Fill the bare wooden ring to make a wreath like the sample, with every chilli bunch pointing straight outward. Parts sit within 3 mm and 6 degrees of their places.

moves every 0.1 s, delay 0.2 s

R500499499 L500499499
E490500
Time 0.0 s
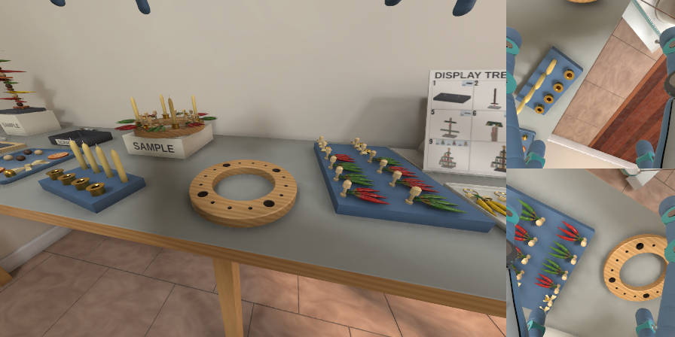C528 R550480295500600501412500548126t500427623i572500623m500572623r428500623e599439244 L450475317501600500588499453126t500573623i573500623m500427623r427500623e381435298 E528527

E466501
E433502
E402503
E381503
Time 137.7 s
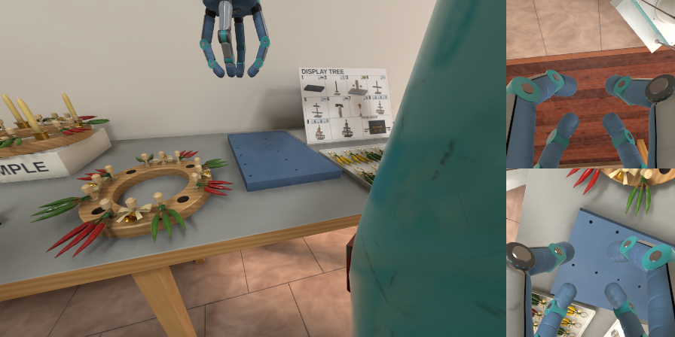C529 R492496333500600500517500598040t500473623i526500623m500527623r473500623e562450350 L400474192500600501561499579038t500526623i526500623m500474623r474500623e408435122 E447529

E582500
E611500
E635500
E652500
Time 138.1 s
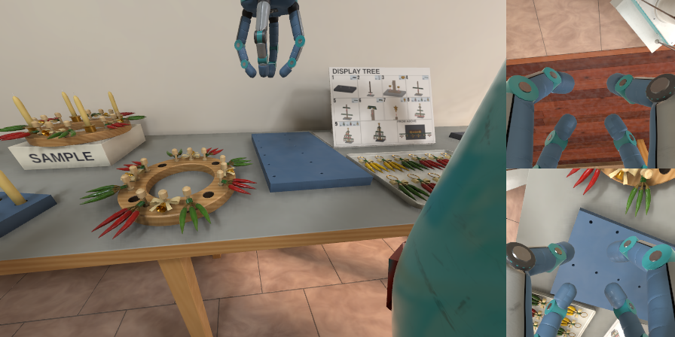C529 R524497330500600500546500589040t500473623i526500623m500527623r473500623e596450326 L395474223500600501582499558040t500527623i527500623m500473623r473500623e381435153 E465529

E660500
E660500
E652500
E636500
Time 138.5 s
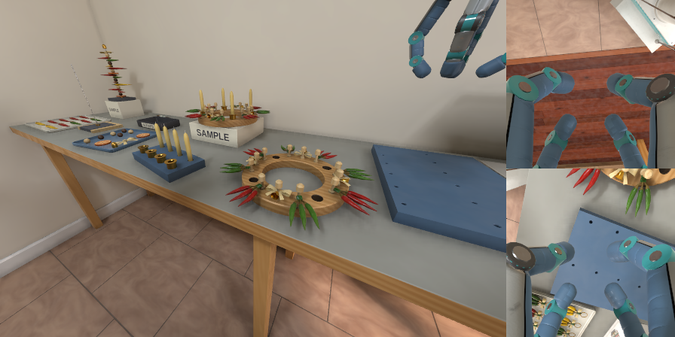C529 R583497291500600500591500541040t500473623i526500623m500527623r473500623e637450243 L416474289501600500600499494040t500527623i527500623m500473623r473500623e362435242 E503529

E612500
E583500
E550500
hold
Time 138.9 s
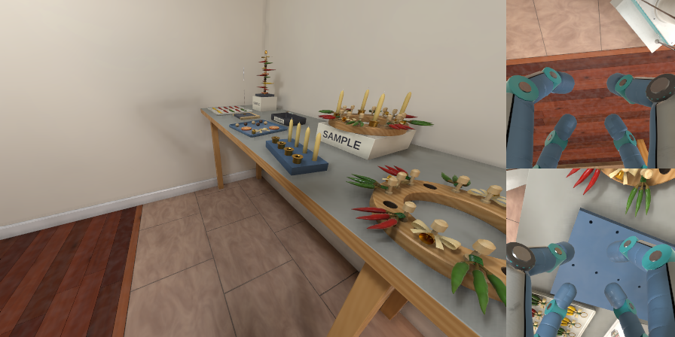C529 R605497239500600500599500489040t500473623i526500623m500527623r473500623e627450171 L459474322501600500583499444040t500527623i527500623m500473623r473500623e389435309 E534529

hold
hold
hold
hold
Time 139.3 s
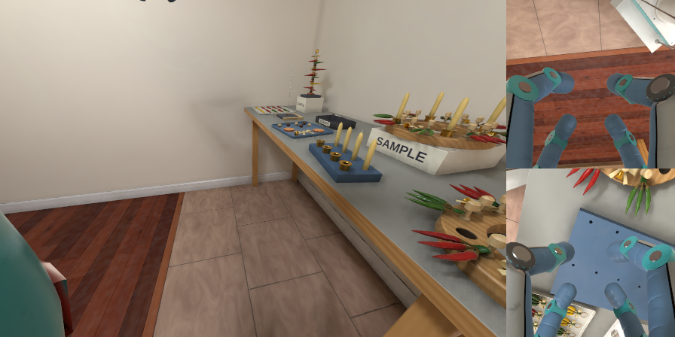C529 R605497230500600500598500481040t500473623i526500623m500527623r473500623e622450160 L467474325501600500578499437040t500527623i527500623m500473623r473500623e396435318 E538529

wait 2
B501500494
B503500484
B505500470
R500499498 L500498499 B508499457
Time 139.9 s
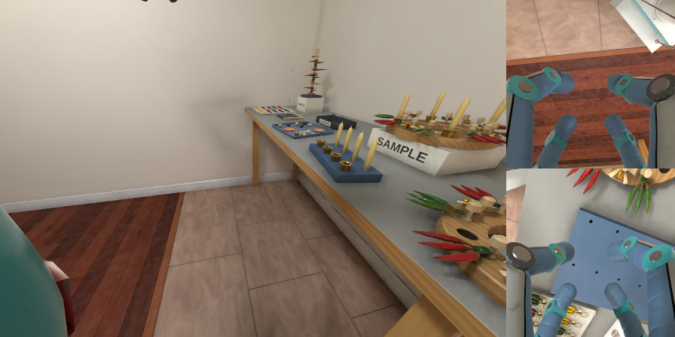C529 R605497230500600500598500481040t500473623i526500623m500527623r473500623e622450160 L467474325501600500578499437040t500527623i527500623m500473623r473500623e396435318 E538529

B510498447
L502499501 B511497440
B513496434
R500498499 L500499500 B514493433
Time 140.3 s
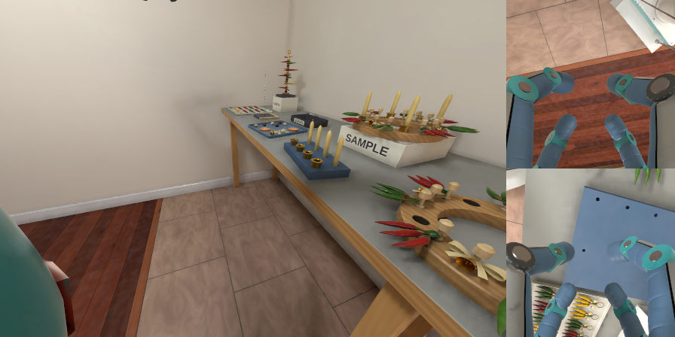C529 R605497230500600500598500481040t500473623i526500623m500527623r473500623e623450163 L467474325501600500578499437040t500527623i527500623m500473623r473500623e393435315 E538529

L502499500 B514492434
B514490436
B514488442
B513486449
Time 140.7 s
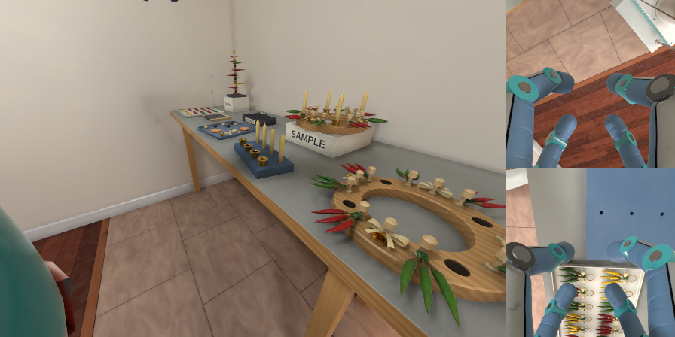C529 R606496230500600500598500481040t500473623i526500623m500527623r473500623e622450160 L467474325501600500578499437040t500527623i527500623m500473623r473500623e397434319 E538529

B510484456
B508482465
B505480475
B503479486
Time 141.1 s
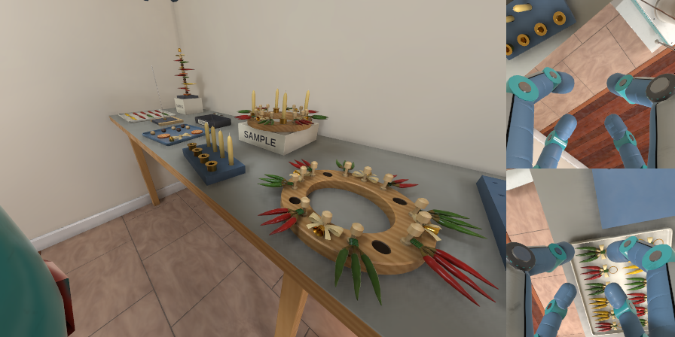C529 R606496230500600500598500481040t500473623i526500623m500527623r473500623e622450160 L467474325501600500578499437040t500527623i527500623m500473623r473500623e397434319 E538529

L498499499 B501478491
R498498499 B499477497
hold
hold
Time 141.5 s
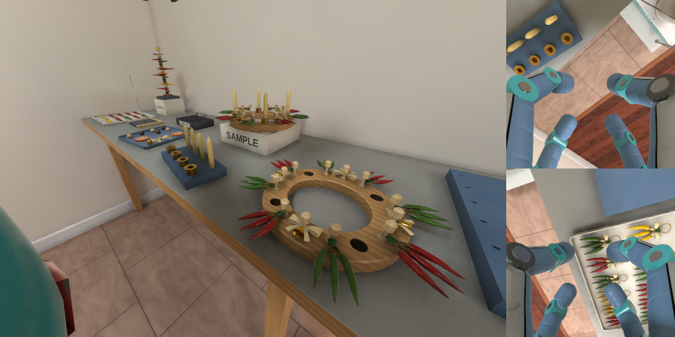C529 R605496230500600500598500481040t500473623i526500623m500527623r473500623e621450160 L467474325501600500578499437040t500527623i527500623m500473623r473500623e397434319 E538529

hold
hold
hold
L499507502500498500500 B500500500
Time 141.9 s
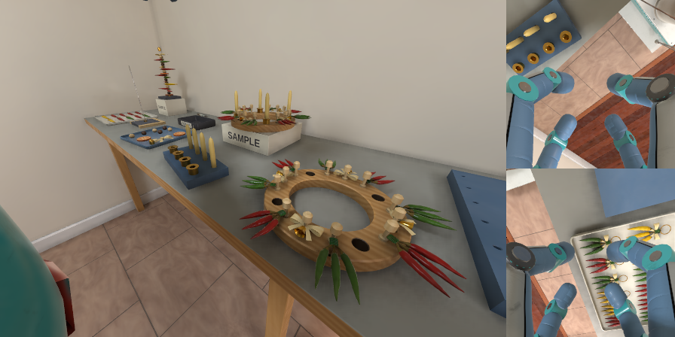C529 R605496230500600500598500481040t500473623i526500623m500527623r473500623e622450160 L467474325501600500578499437040t500527623i527500623m500473623r473500623e396434319 E538529

L498517505500496500500
L497530509500492500500
L495540512500489500500
L494548515500488500500
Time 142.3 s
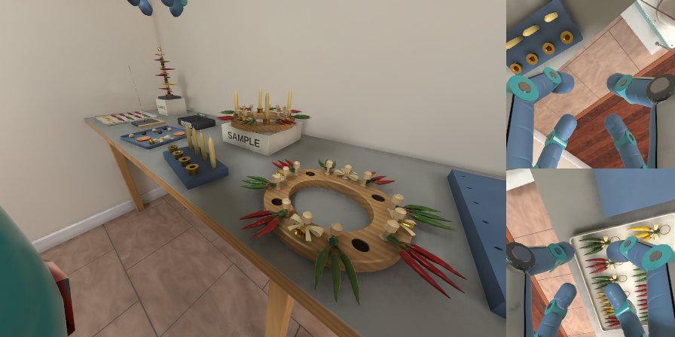C529 R605496230500600500598500481040t500473623i526500623m500527623r473500623e621450160 L466484328500600500583499445040t500527623i527500623m500473623r473500623e395437319 E538529

L495553517500487500500
L495556517500486500500
L494555516501487500500
L495553514501488500500e506506508
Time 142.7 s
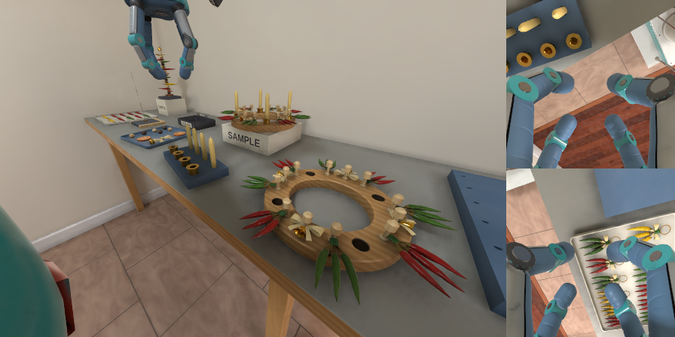C529 R605496230500600500598500481040t500473623i526500623m500527623r473500623e621450160 L464505334500600499592500460040t500527623i527500623m500473623r473500623e394442321 E538529

L496549513501489500500
L497541510501492500500
L497534507500494500500
L498524504
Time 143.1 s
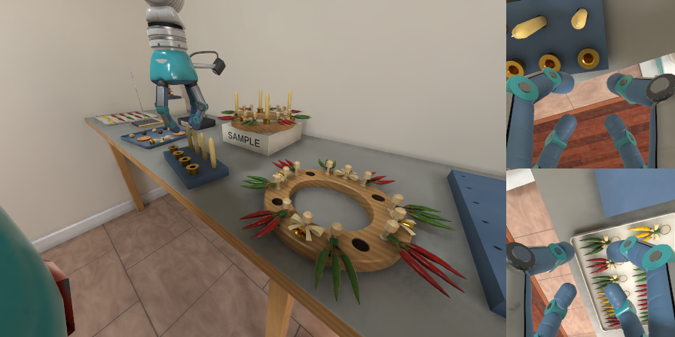C529 R605497230500600500598500481040t500473623i526500623m500527623r473500623e621450160 L462527340499600500597500475040t500527623i527500623m500473623r473500623e398445325 E538529

L499515501
L500507500
hold
hold
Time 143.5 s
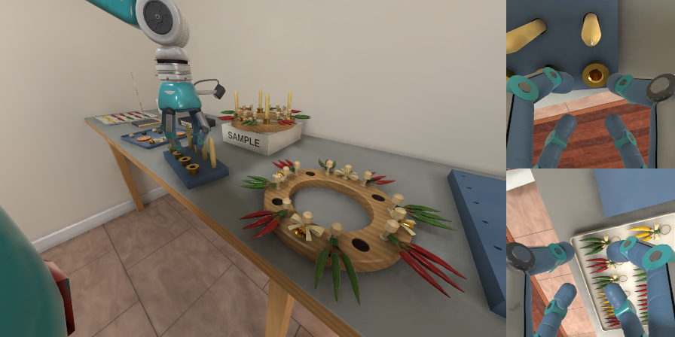C529 R605497230500600500598500481040t500473623i526500623m500527623r473500623e621450160 L462535341500600500597500477040t500527623i527500623m500473623r473500623e400447327 E538529

hold
hold
L500498499500499500500
L500498500
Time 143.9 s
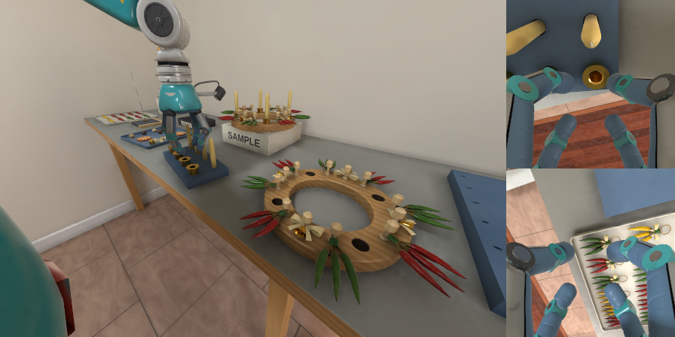C529 R605497230500600500598500481040t500473623i526500623m500527623r473500623e621450160 L462535341500600500597500477040t500527623i527500623m500473623r473500623e400447327 E538529

L500498500
hold
hold
L500507498
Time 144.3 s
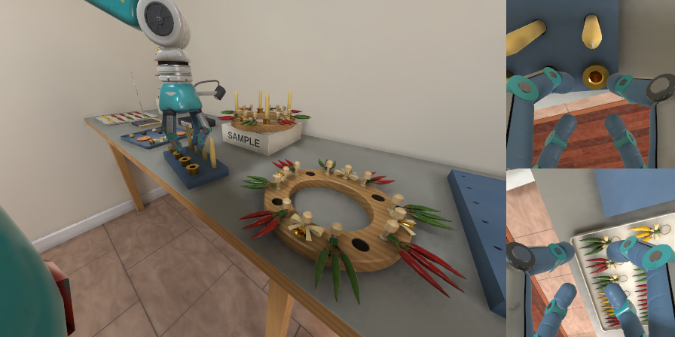C529 R605497230500600500598500481040t500473623i526500623m500527623r473500623e621450160 L462534341500600500598500478040t500527623i527500623m500473623r473500623e400447327 E538529

L501516496
L501522496
L501523497e511504508
L500519499
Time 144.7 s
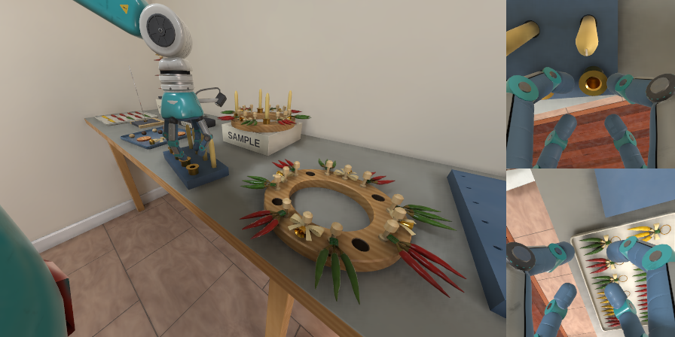C529 R605497230500600500598500481040t500473623i526500623m500527623r473500623e621450160 L463541340500600500598500478040t500527623i527500623m500473623r473500623e403449329 E538529

L500513500t500497500i496500500m500504500r504500500
L499510499t500496500i495500500m500505500r505500500
L499507499t500496500i495500500m500505500r505500500
Lt500496500i495500500m500505500r505500500
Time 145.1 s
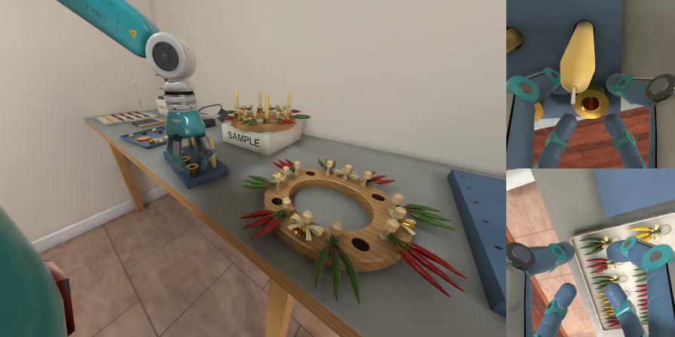C529 R605496230500600500598500481040t500473623i526500623m500527623r473500623e622450160 L463548340500600500598500478035t500525623i524500623m500476623r476500623e406450332 E538529

Lt500496500i495500500m500505500r505500500
L500499500t500496500i495500500m500505500r505500500
Lt500496500i495500500m500505500r505500500
Lt500496500i495500500m500505500r505500500
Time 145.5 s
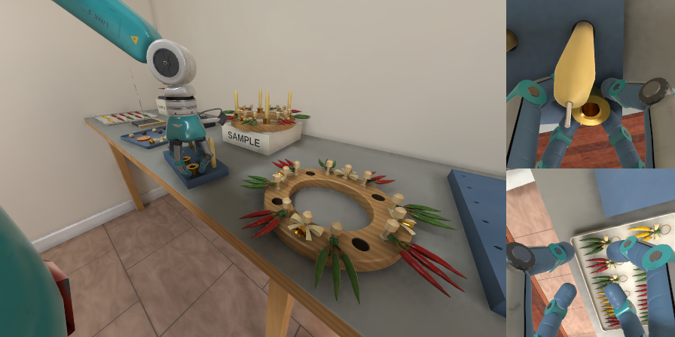C529 R605496230500600500598500481040t500473623i526500623m500527623r473500623e621450160 L463549340500600500598500478024t500519623i518500623m500482623r482500623e406451332 E538529

Lt500496500i497500500m500501500r501500500
Lt500497498i495500497m500506497r506500497
Lt500493496i488500493m500513493r513500493
Lt500489494i482500490m500519490r519500490
